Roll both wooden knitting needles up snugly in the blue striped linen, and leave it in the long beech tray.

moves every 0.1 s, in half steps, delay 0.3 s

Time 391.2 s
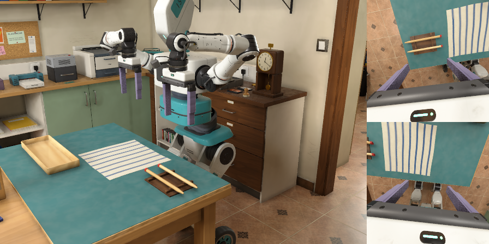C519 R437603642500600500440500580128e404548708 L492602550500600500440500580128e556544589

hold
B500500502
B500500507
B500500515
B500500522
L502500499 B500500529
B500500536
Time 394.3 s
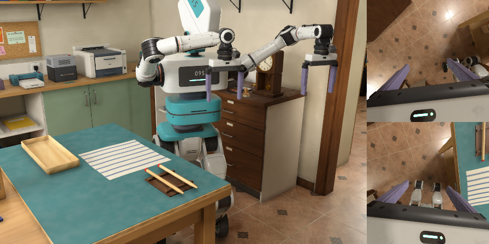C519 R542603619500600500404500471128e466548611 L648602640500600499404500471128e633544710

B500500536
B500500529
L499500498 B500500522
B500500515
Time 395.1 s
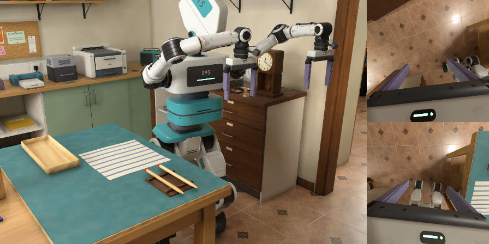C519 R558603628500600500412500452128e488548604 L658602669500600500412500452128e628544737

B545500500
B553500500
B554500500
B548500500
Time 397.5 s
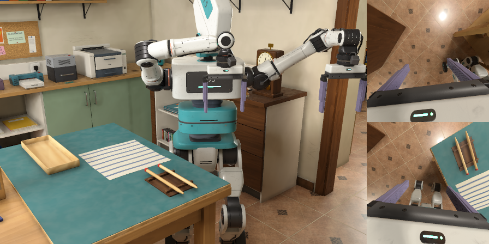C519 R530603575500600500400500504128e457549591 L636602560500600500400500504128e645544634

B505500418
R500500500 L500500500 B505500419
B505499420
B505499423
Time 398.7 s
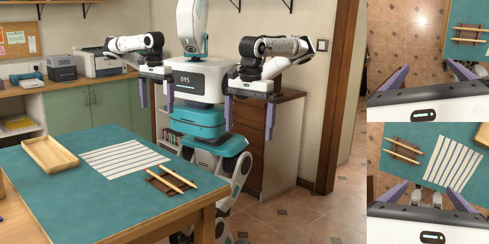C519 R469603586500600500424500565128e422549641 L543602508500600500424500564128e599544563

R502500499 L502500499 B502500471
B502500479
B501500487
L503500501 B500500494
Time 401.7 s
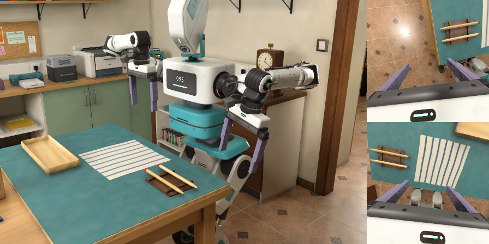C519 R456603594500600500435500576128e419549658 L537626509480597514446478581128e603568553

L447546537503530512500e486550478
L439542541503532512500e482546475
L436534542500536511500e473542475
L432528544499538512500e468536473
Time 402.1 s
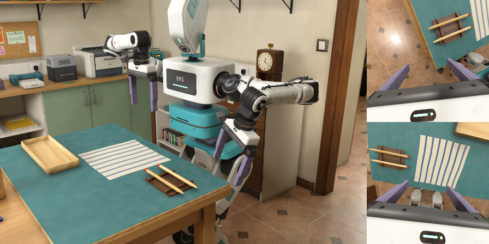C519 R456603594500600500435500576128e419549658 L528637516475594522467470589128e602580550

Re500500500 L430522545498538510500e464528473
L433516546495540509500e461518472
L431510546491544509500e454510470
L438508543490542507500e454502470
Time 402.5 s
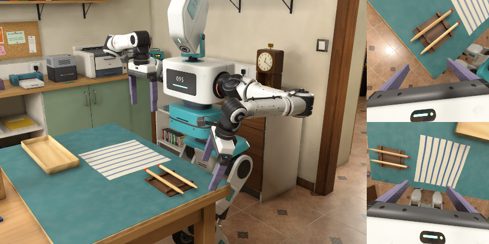C519 R456603594500600500435500576128e419548658 L513644526475592529495469595128e595588544

L447502539489538505500e455494474
Re501502502 L453498537488538503500e454486477
L460498533486538502500e455480479
Re499496503 L467496528485536500500e458476484
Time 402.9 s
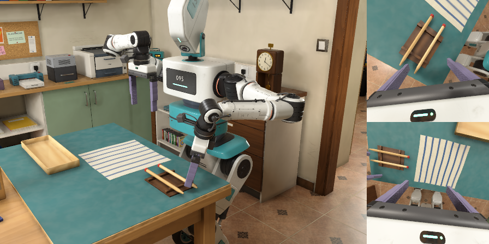C519 R456603594500600500435500576128e419548658 L500645535480593529527476593128e585589538

L474496520484534498500e459470488
L479494516483530497500e465468490
L483494512483528497500e468468492
L488494508485526496500e472464495
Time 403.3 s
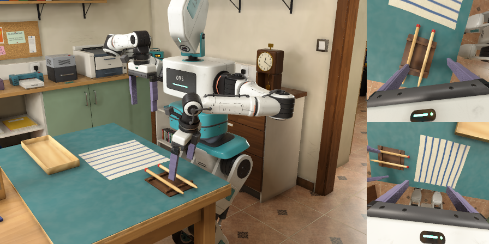C519 R456603594500600500435500576128e419548658 L493645541486596524549485586128e577586535

L493494503485524496500e477466497
L496492500485520496500e482470499
L499494498488518497500e481470502
L501494497489514496500
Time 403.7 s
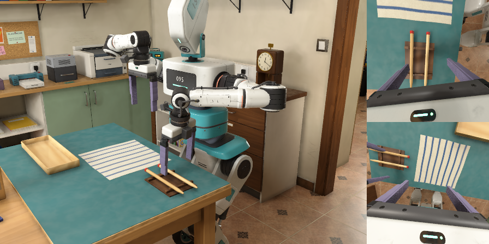C519 R456603594500600500435500576128e419548658 L489643543493599514566494575128e570578533

L501494497489512496500e490476502
L502494495491510495500
L502494495494508496500e495482502
L501498497495506498500
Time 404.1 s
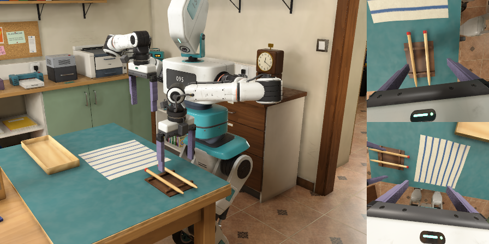C519 R456603594500600500435500576128e419548658 L489642543498600504576499565128e565571533

hold
L500500500
hold
hold
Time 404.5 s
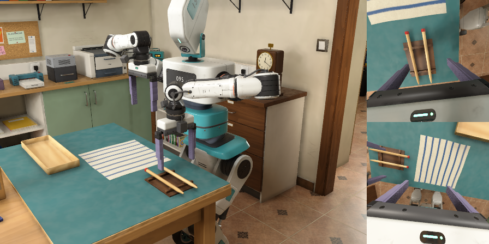C519 R456603594500600500435500576128e419548658 L490641542500600500579500562128e564568534

R490510518500512500460 L500500500500500500460
R480520538500526500460 L500500500500500500460
R468528556500540500460 L500500500500500500460
R461534570500548500460
R458538578500554500460 L500500500500500500460
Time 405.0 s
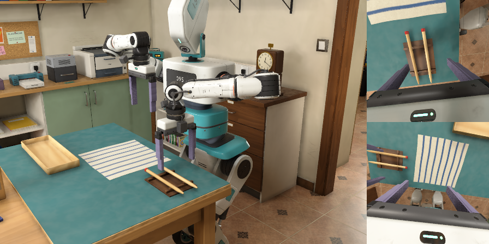C519 R455604597500600500440500580127e418548659 L490641542500600500579500562128e564568534

R456538581502556499460 L500498500500500500460
R456540581502558499460 L500498500500500500460
R456540581502558499475e473512591 L500500500500500500464
R456540581502558499500e479514595
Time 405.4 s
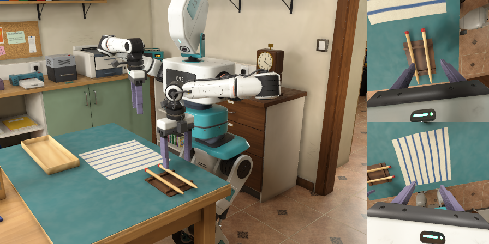C519 R447612612500600499473501596071e409550674 L490641542500600500579500562077e564568534

R456540581500558500500e485520594
R455540580500556500500e490528594
R456540581502556499500e496532594
R455540580503556501500
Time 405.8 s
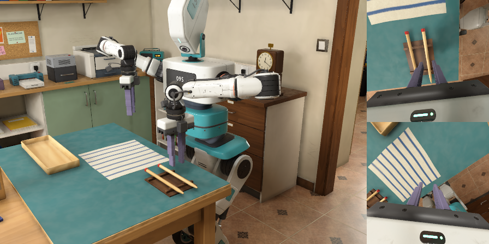C519 R437621630500600499517501598035e402553694 L490641542500600500579500562030e564568534

R458538576503554501500
R464532567502548499500
R469528558502540499500
R476522544501530502500
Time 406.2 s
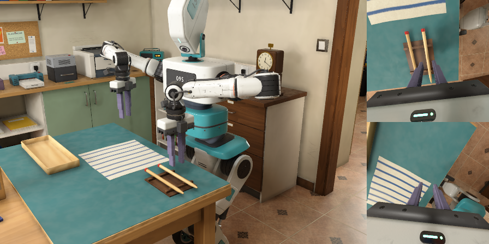C519 R427630648500600499557501582035e401561716 L490641542500600500579500562030e564568534

R484516532501522502500
R490508516
hold
R500500500
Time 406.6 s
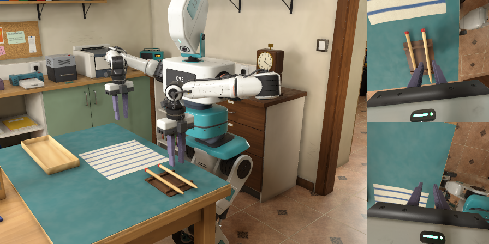C519 R420636660500600499579500562035e404571734 L490641542500600500579500562030e564568534

hold
L500502500
L500520500
R500500500500502500500 L499540503
L497550503e492508497
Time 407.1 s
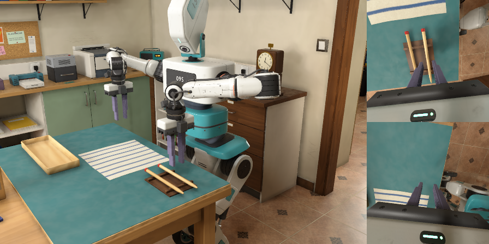C519 R420636660500600500579500561035e405571734 L490641542500600500579500562030e564568534

R500500500500500500500 L497552503
L497540503
L499530503
L501516502
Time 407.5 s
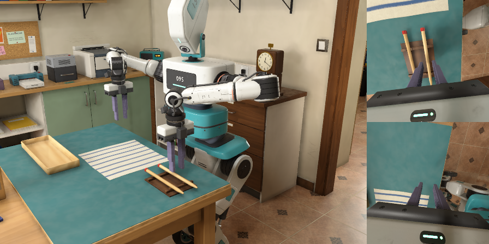C519 R420636660500600500580500560035e405571734 L489650542500600500579500562030e563571533

hold
hold
hold
L500500500500500500480
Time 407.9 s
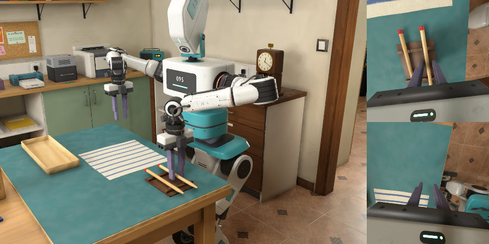C519 R420636660500600500580500561035e405571734 L489655543500600500579500562030e562572532

hold
hold
hold
L500500500500500500497
hold
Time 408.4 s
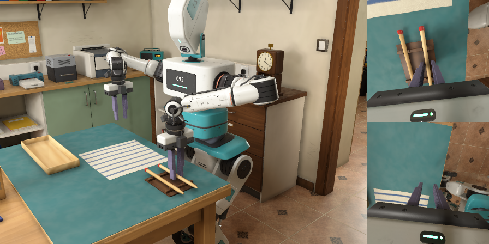C519 R420636660500600500579500561035e405571734 L489655543500600500579500562013e562572532

L498488501
L498468501
L491456513
L474456536
L460470562e446468502
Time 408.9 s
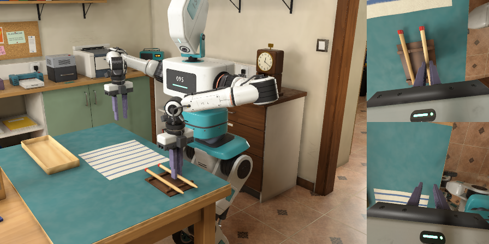C519 R420636660500600500579500561035e405571734 L489654543500600500579500562011e562572532

L448488578e423470504
L445500586e411478507
L444504589e409480512
L443504587e408482520
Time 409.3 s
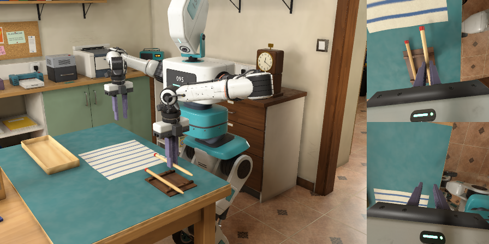C519 R420636660500600500580500561035e405571734 L482646553500600500579500562011e552565533

L441504588501502502500e406488525
L441504588e407490531
L443502587e410490538
R500500500 L444502589e412494544
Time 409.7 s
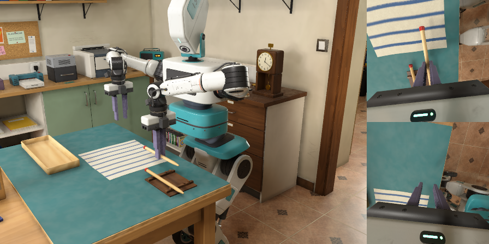C519 R420636660500600500579500561035e405571734 L470646572500600500579500562011e531561537

L444504589e413498550
L444508585e419502554
L449514576e429508552
L463526558
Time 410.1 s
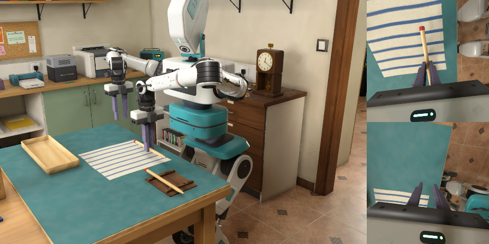C519 R420636660500600500579500561035e405571734 L459647589500600499579500561011e515560544

L479540531
L492546510
L499536503
L500522500
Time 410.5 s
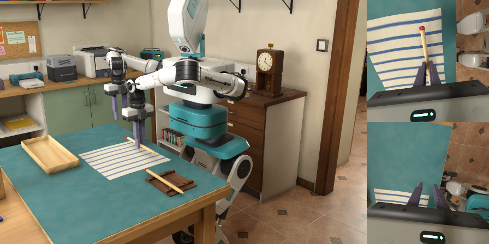C519 R420636660500600500579500561035e405571734 L448650606500600500579500561011e499561555

L500508500500502500500
hold
hold
L499500498500500500513
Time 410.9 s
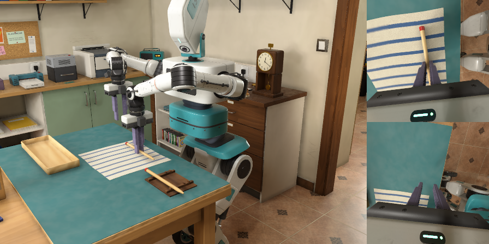C519 R420636660500600500579500561035e405571734 L447658607500600500579500561011e497566556

L499496498
hold
L500492500
L500476500
L503458497e513474499
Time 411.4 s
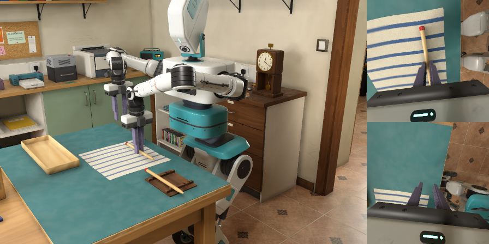C519 R420636660500600500579500561035e405571734 L447658607500600500580500560013e497566556

L512446477e529468487
L518446452e546472471
L528462426e561486455
L538482408e573498447
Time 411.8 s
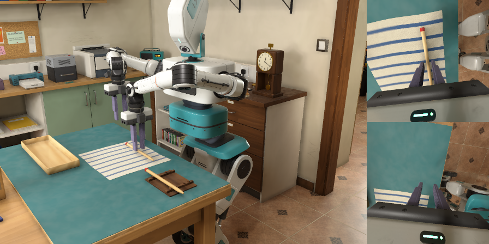C519 R420636660500600500580500561035e405571734 L447653607500600500580500560024e498563556

L543494400e579504447
L540494399500498500500e580506453
L541494400e580510459
L543496400e577512467
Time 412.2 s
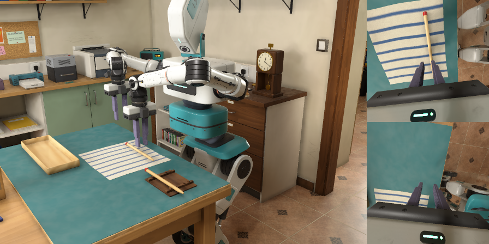C519 R420636660500600500579500561035e405571734 L453644592500600500580500560024e511559547

L540494399e574508475
L540494399
L542494402
L539494406
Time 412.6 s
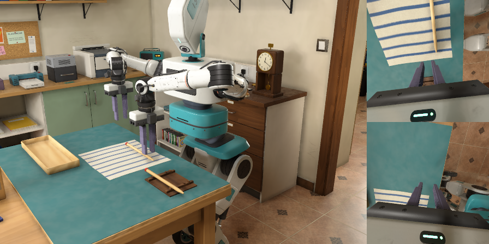C519 R420636660500600500579500561035e405571734 L462643570499600501579500561024e529562537

L534494415499498498500
L529496428e536504497
L523498444
L515496460
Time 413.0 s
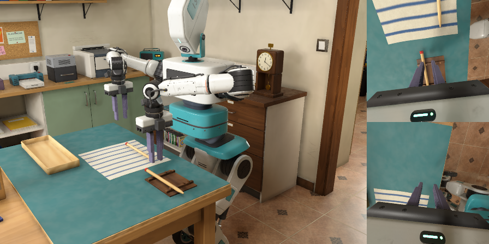C519 R420636660500600500579500561035e405571734 L471642548499600501579500561024e545565533

L508498479
hold
hold
L500500500
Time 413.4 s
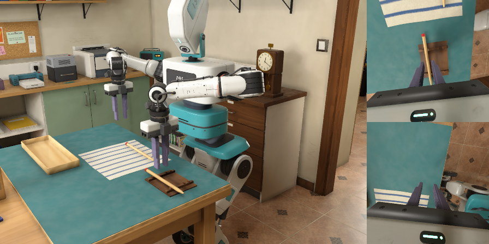C519 R420636660500600500580500561035e405571734 L476641535500600501579500562024e552567533

L500504500500500500506
L501522497
L503540497
L505550496
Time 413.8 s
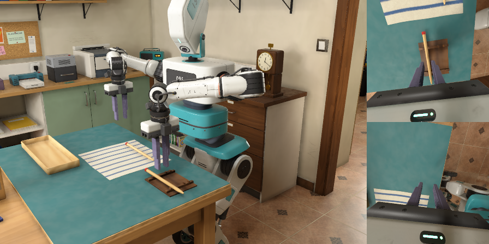C519 R420636660500600500579500561035e405571734 L477641534500600500579500562024e551567533

L505552496
L503544497
L501532497
L501516497
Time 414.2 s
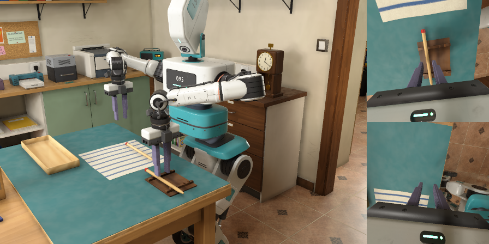C519 R420636660500600500579500561035e405571734 L477648534500600500579500562030e551570532

hold
L500500500
hold
L500500500500500500479
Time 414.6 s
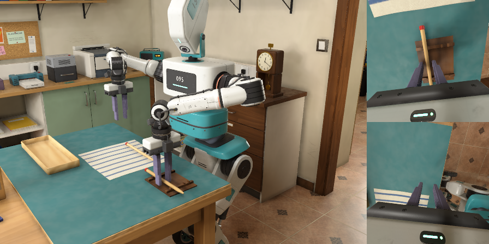C519 R420636660500600500579500561035e405571734 L478655533500600500579500562030e551573531

hold
hold
hold
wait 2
L500496500
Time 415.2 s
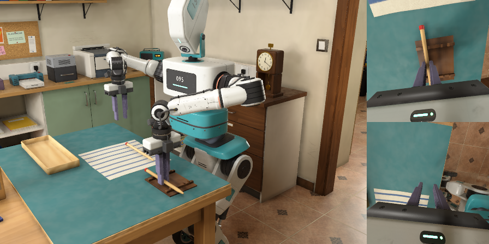C519 R420636660500600500579500561035e405571734 L478655533500600500579500562011e551573531

L498478501e499486503
L496460506e500476504
L486456528
L473462556
L461478579499502498500
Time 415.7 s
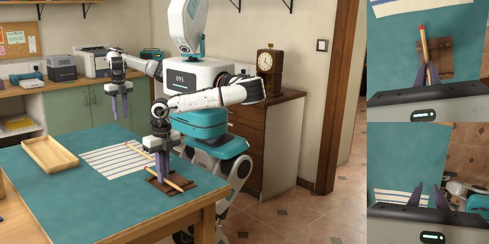C519 R420636660500600500579500561035e405571734 L477652533500600500579500562011e551572532

L455494590
L452504594500500500500e430484514
L451504597e428480519
L451504597e425486523
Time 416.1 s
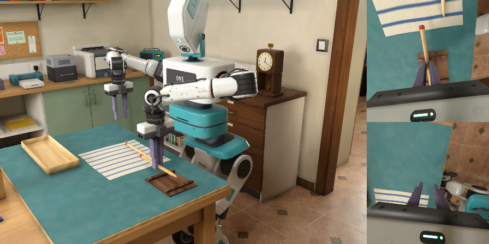C519 R420636660500600500580500561035e405571734 L471646547500600500579500561011e545567533

L453504596e425490527
L452504594e423492533
L452502594e421492540
L453502596501502502500
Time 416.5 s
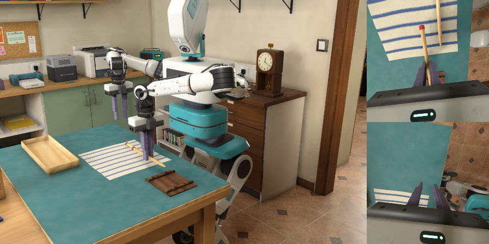C519 R420636660500600500579500561035e405571734 L460647568501600499579500561011e529563537

L453504596
L454508589
L460516577e437506550
L473530552
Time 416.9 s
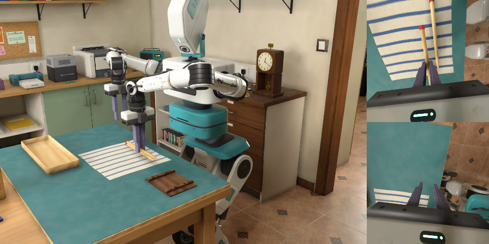C519 R420636660500600500579500561035e405571734 L450647589500600499580500561011e511562546

L487544525
L495542509
L500530500
L500516500
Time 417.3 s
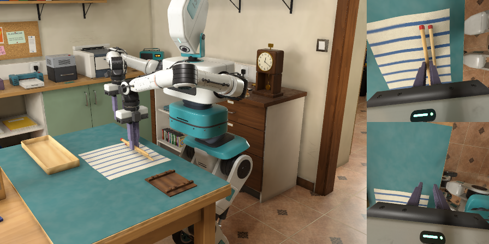C519 R420636660500600500579500561035e405571734 L443654604500600500580500561011e497565556

hold
hold
L500498500500500500506
L499496498
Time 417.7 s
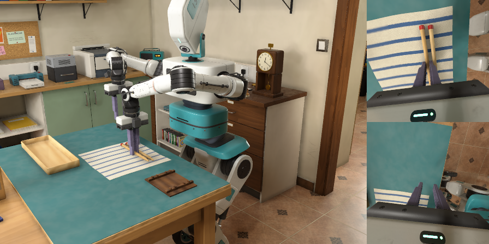C519 R420636660500600500579500561035e405571734 L442658604500600500580500561011e496568556

L499496498
L500494500
L500482500
R502500499 L502468499
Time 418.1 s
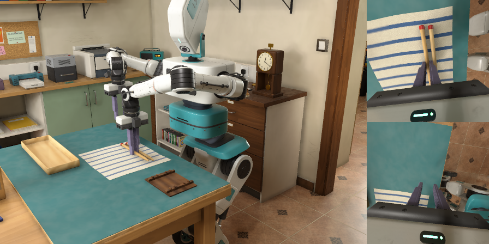C519 R420636660500600500579500561035e405571734 L442657604500600500580500561017e496567556

R507504492 L513454494e519470494
R515510480 L528448489
R529520458e483474442 L552466479
R545530438 L574492469
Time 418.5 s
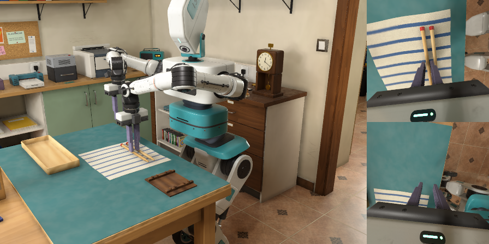C519 R421637660500600500580500561035e404571733 L443651603500600500579500561017e498564555

R550532431 L581504466
R548532437 L576506468
R542526446 L565506473e553494472
R534522454 L556506477
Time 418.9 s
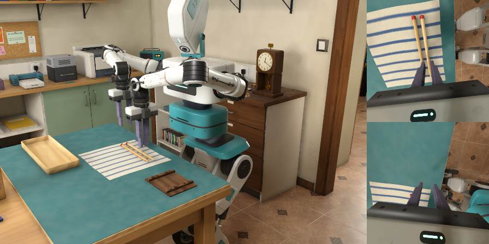C519 R429642648500600500579500561035e400565716 L458647597499600500579501561017e510560547

R527518464 L545504482
R520514471e503494457 L532504488
R509506485 L516502493
hold
